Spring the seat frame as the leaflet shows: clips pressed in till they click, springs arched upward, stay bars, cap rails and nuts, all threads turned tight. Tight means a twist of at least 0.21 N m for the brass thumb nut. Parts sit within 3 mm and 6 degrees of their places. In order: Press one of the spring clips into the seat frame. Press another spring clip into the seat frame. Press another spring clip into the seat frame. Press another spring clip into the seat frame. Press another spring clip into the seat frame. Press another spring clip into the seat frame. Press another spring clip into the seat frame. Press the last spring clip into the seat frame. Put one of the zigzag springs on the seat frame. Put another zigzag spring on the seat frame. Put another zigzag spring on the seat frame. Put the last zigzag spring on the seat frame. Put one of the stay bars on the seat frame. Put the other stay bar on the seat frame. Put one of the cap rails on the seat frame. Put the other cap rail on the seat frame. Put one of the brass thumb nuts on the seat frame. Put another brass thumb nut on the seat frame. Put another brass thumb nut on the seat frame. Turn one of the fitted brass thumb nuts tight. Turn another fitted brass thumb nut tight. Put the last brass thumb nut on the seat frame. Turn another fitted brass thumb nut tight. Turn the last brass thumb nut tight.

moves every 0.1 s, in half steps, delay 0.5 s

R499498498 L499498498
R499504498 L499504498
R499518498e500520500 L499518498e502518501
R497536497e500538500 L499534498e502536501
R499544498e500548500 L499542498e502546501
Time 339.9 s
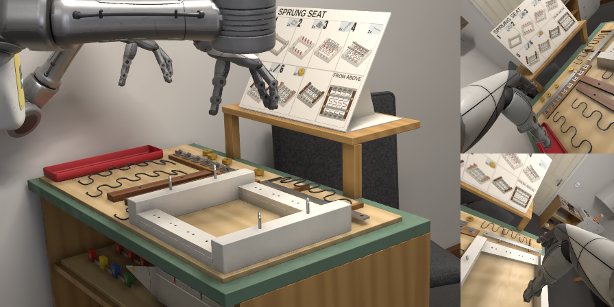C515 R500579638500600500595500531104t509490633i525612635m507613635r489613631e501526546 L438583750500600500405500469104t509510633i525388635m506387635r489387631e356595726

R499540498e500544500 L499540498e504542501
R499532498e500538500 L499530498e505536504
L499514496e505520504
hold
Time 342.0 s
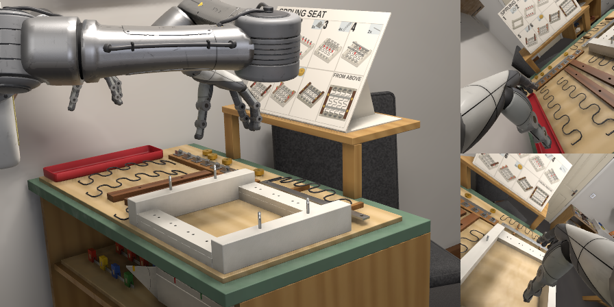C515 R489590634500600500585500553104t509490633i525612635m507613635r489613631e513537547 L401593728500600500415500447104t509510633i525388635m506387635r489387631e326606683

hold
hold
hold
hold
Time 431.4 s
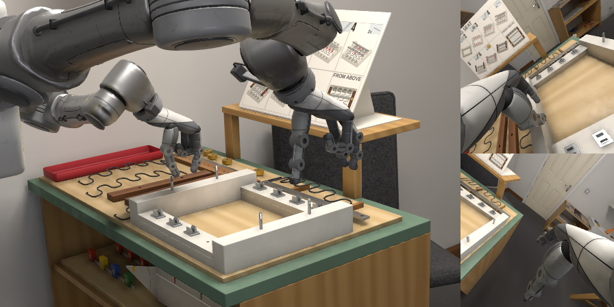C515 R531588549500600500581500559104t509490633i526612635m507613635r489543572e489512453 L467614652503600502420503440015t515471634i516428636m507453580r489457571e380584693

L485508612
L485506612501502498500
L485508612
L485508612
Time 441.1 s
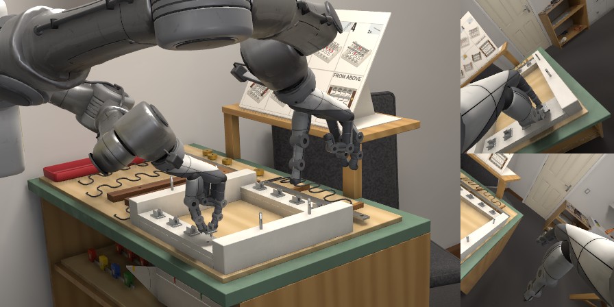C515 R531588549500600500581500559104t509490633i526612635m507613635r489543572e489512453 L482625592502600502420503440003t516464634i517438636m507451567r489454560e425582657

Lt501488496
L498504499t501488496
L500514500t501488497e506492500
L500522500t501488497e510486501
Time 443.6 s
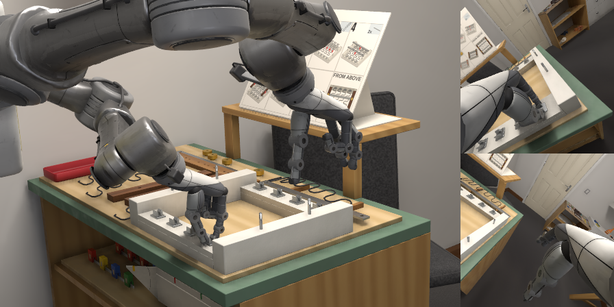C515 R531588549500600500581500559104t509490633i526612635m507613635r489543572e489512453 L482632592504600502420504440002t516463634i517439635m507451567r489454560e426581658

Lt504469487
Lt503469487
Lt503469487
L496498501t504469487
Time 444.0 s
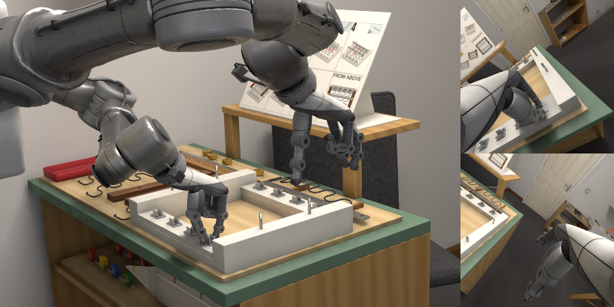C515 R531588549500600500581500559104t509490633i526612635m507613635r489543572e489512453 L482631592503600502420503440002t516463634i517439636m507451567r489454560e426580658

Lt502484495i503516494
Lt500501500i500501500
Li500499500
hold
Lt500500499i500500499
Lt500501500i500500499
L498500499t499505500i499496500m500500501r500500501
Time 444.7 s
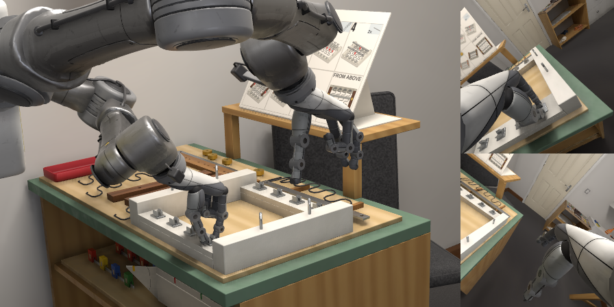C515 R531588549500600500581500559104t509490633i526612635m507613635r489543572e489512453 L482631592503600502420504440003t516464634i517438636m507451567r489454560e426580658

Lt499508500i499491499m500500502r500502505
Lt499506500i499491500m500502508r500501506
Lt500502500i500495500m500501505r500501506
Lm500501507r500501506
Li500501500m500500506r500501505
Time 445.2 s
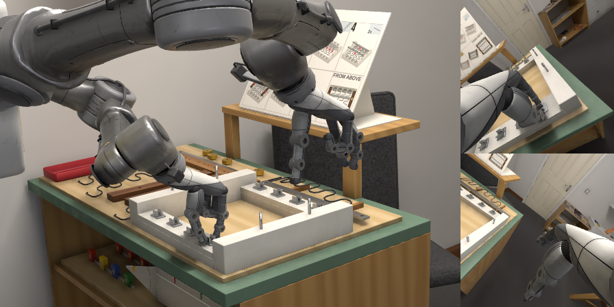C515 R531588549500600500581500559104t509490633i526612635m507613635r489543572e489512453 L482631592503600502420504440006t516466634i517436635m507451567r489454560e426580658

L495488503
L494472507t500499500e507478510
L488460528m499500502e510450532
L476458556e492446558
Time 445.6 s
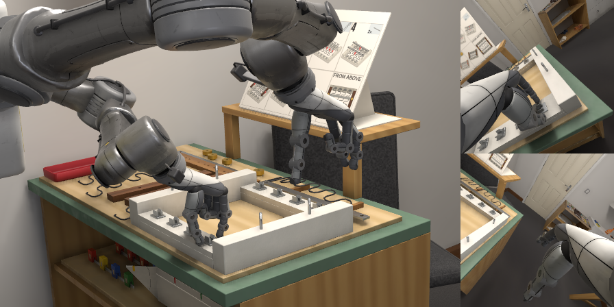C515 R531588549500600500581500559104t509490633i526612635m507613635r489543572e489512453 L482632592503600502420503440016t515472634i516427635m507453574r489455567e426580658

L468462578e469458574
L463466587e453470578
L466478578e452478568
L474494557e462488547
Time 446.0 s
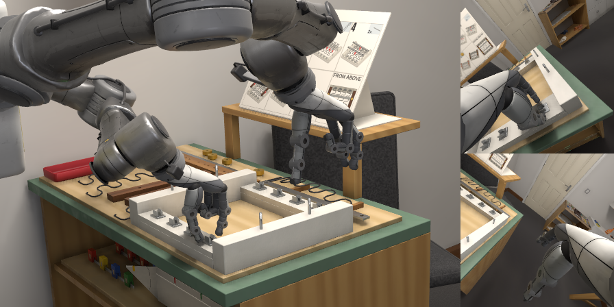C515 R531588549500600500581500559104t509490633i526612635m507613635r489543572e489512453 L482628593503600502420504440015t515471634i516427635m507453579r489456571e427575661

L484504535e476494526
hold
hold
hold
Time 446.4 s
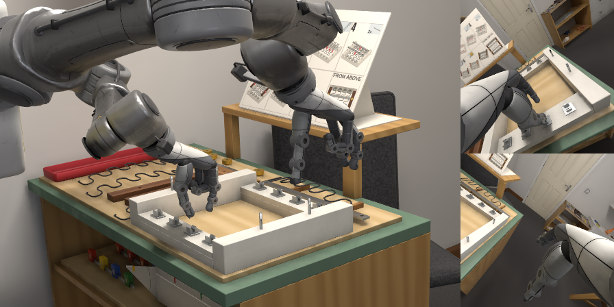C515 R531588549500600500581500559104t509490633i526612635m507613635r489543572e489512453 L475621609503600502420504440014t515471634i516427635m506453580r489456571e418568677

L496498501
Lt500501501i500499501
Lt498509502i501489502m500499512
Lt496523502i501476502m499488535
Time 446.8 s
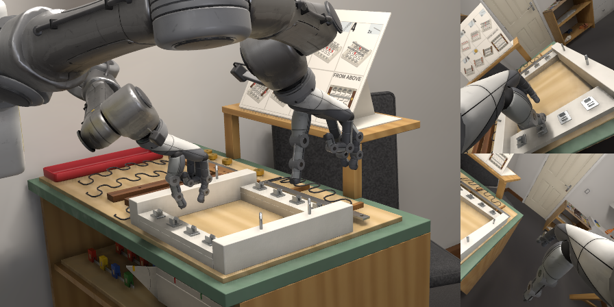C515 R531588549500600500581500559104t509490633i526612635m507613635r489543572e489512453 L473621615503600502420503440014t515471634i516427635m506453580r489456571e415567680

Lt495533499i504468499m498456550
Lt495530497i508472497m499444542
Lm501450520
Lm502470504
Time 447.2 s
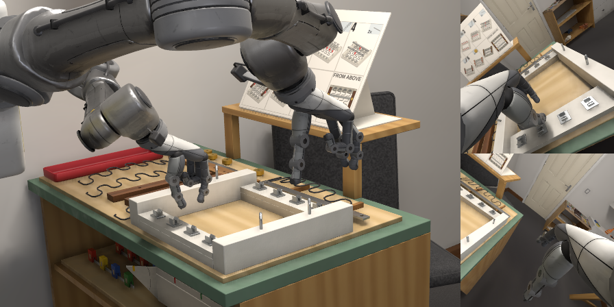C515 R531588549500600500581500559104t509490633i526612635m507613635r489543572e489512453 L473621615503600502420503440016t515472635i517426636m506453581r489456571e415567680

Li502498500m502487499
hold
L493498510t501495501i500506501m500505500
L486494529t501492501i500510501m500509500
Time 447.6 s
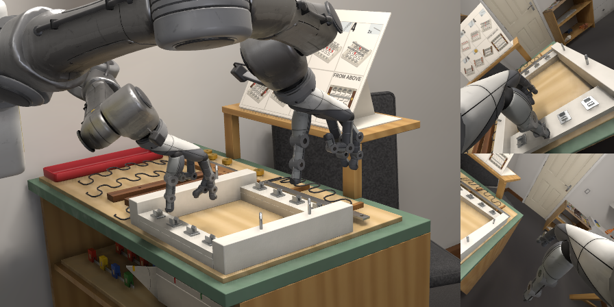C515 R531588549500600500581500559104t509490633i526612635m507613635r489543572e489512453 L473621615503600502420503440090t509506634i522391636m505407635r489456571e415567680

L476496556t502489500i500512500m500512500
L467498580498500501500t502490500i500510500m500511500e433478560
L459502592t501491500i500510500m500511500e419472567
L458504596t501496500i500504500m500505500e411470564
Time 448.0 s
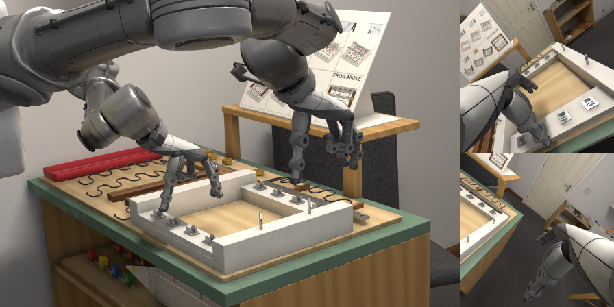C515 R531588549500600500581500559104t509490633i526612635m507613635r489543572e489512453 L473621615503600502420503440104t509510633i526388635m507388635r489456571e415567681

L458504596t501496500i500503500m500505500e407470557
L458504596t501497500i500503500m500503500e402470552
L458506596t501496500e402466545
L458508596i500501500m500502500
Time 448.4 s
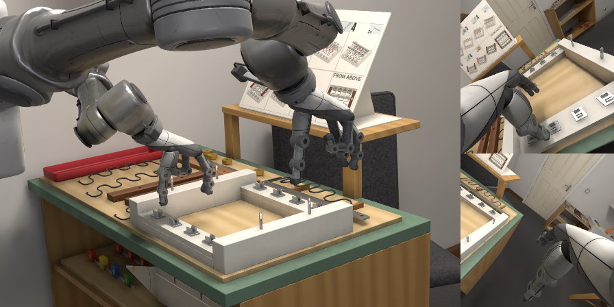C515 R531588549500600500581500559104t509490633i526612635m507613635r489543572e489512453 L468621628502600501420503440079t511497634i525402636m507402635r489456571e401563692

L458506596499502502500t501486499i500506500m500507499r500500498
L458506598t500499500i500501500m500501500r500500501
L460504599m500499500e410458518
L458506598e416460512
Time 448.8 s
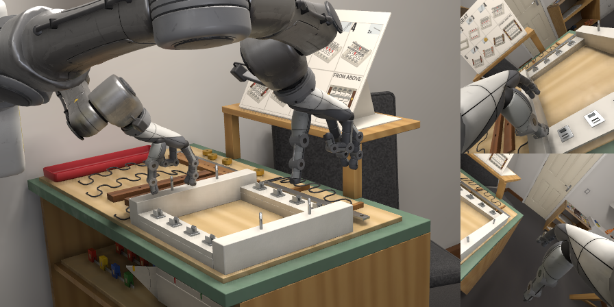C515 R531588549500600500581500559104t509490633i526612635m507613635r489543572e489512453 L459622649502600501420502440068t512492634i525407636m507408635r489456571e381557704

L459506594m500498500e421462507
L458506596e427464502
L458506596500500500500
L458508596
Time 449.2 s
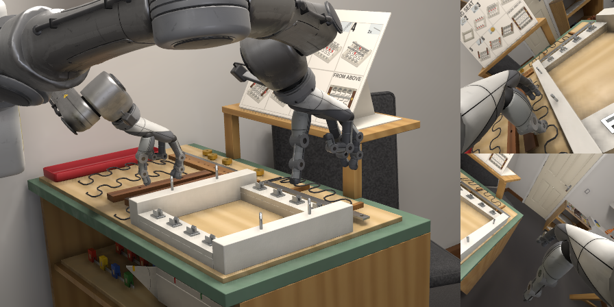C515 R531588549500600500581500559104t509490633i526612635m507613635r489543572e489512453 L451624669501600501419501441057t513485634i525411636m507412635r489456571e360549709

L461510595500500500500
L461512595
L466514584500500500500
L473516561e486488498
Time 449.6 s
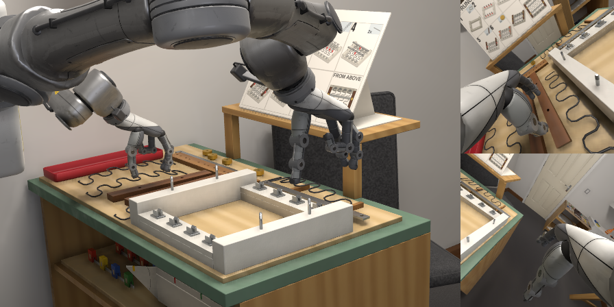C515 R531588549500600500581500559104t509490633i526612635m507613635r489543572e489512453 L443625690501600501419501441064t512489634i525410636m507409635r489456572e344541710

L483512537500500500500e494496498
L492504514
hold
L499498498
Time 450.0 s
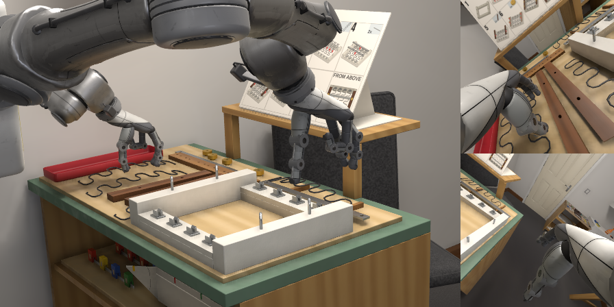C515 R531588549500600500581500559104t509490633i526612635m507613635r489543572e489512453 L435628710501600500419501441064t512489634i525410636m507409635r489456572e334537708

hold
hold
hold
L499500496
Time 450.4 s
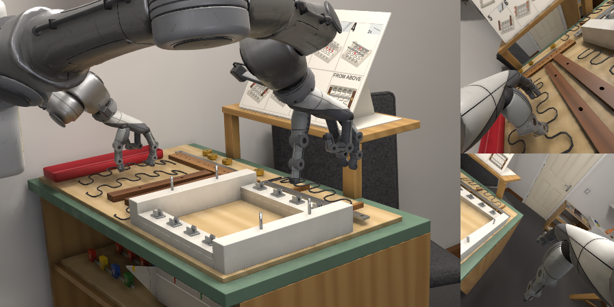C515 R531588549500600500581500559104t509490633i526612635m507613635r489543572e489512453 L432630717500600500419500441064t512489634i525410636m507409635r489456572e333536708

hold
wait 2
L498512499
L498526499
L501534498499500502500
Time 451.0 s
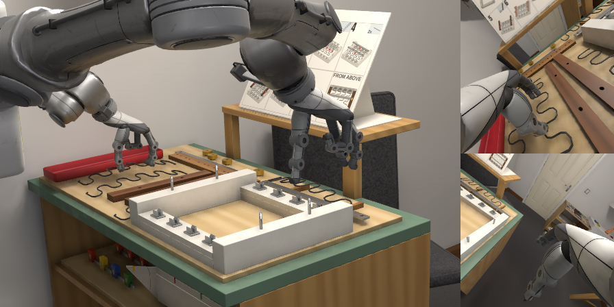C515 R531588549500600500581500559104t509490633i526612635m507613635r489543572e489512453 L432630716500600500419500441064t512489634i525410636m507409635r489456572e333537708

L500532500
L498520499
hold
hold
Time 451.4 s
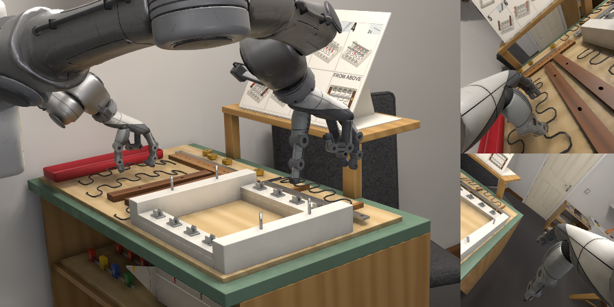C515 R531588549500600500581500559104t509490633i526612635m507613635r489543572e489512453 L432632716500600500419500441064t512489634i525410636m507409635r489456572e334539708

Lt500498500i500501500m500502500
Lt501495500i500504500m500505500
hold
Lt501496500i500504500m500505500
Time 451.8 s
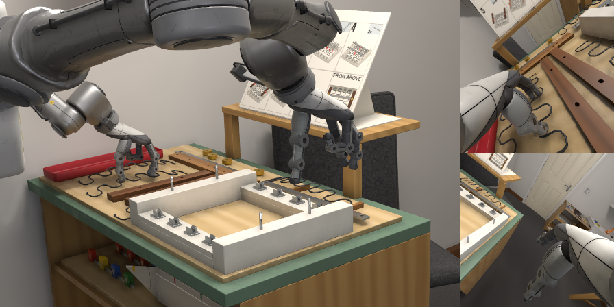C515 R531588549500600500581500559104t509490633i526612635m507613635r489543572e489512453 L432638716499600500419499441064t512489634i525410636m507409635r489456572e335542708

Lt500501500i500505500m500505500
Lm500499500
Lt500497500i500501500m500501500r500500499
Lt501491499i500501499m500502499r500500498
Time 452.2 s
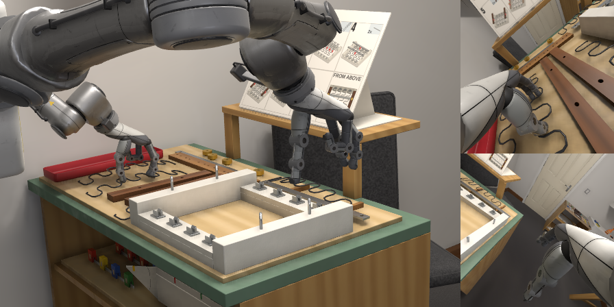C515 R531588549500600500581500559104t509490633i526612635m507613635r489543572e489512453 L432637716499600500419499441057t513486634i525412636m507413635r489456572e335542708

L498496499t501487499i500502499m500505499r500500497
L498480499t501490499i500504499r500500497
L499460498t501490499i500505500m500506499r500500497
L502440494t500491499r500500497e498458501
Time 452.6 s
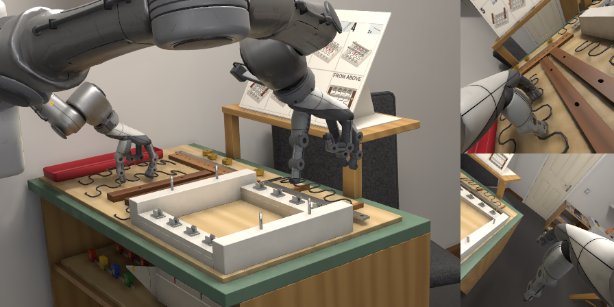C515 R531588549500600500581500559104t509490633i526612635m507613635r489543572e489512453 L432637716499600500419499441057t512487634i525415636m507414635r489456572e335542708

L508428488t500491499i499505500r500500497e500454500
L524424467t500491499r500500497e512460503
L538430444500502500500e532476503
L554448426t501490499r500499497e550496508
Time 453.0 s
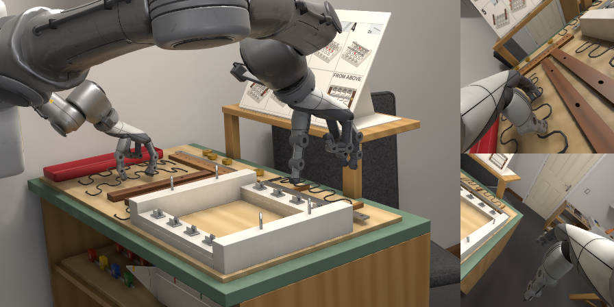C515 R531588549500600500581500559104t509490633i526612635m507613635r489543572e489512453 L432634716499600500419499441054t513484634i526415635m507414635r489456568e334539708

L561466415e568512509
L563482410e581520508
L563488410t501490499r500499498e590524506
L563498410e598530500
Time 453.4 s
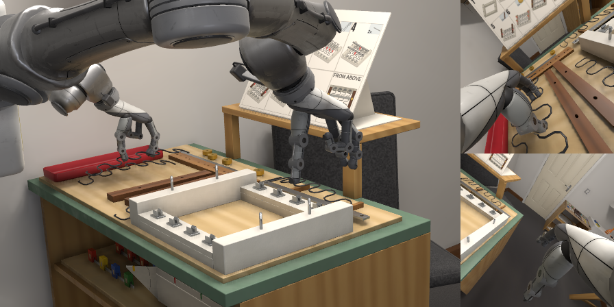C515 R531588549500600500581500559104t509490633i526612635m507613635r489543572e489511453 L437619710500600500419500442054t513485634i525415636m507415635r489456564e336531709

L563500410e597532496
L564500412e603530489
L562502412e602532483
L562500412e605530475
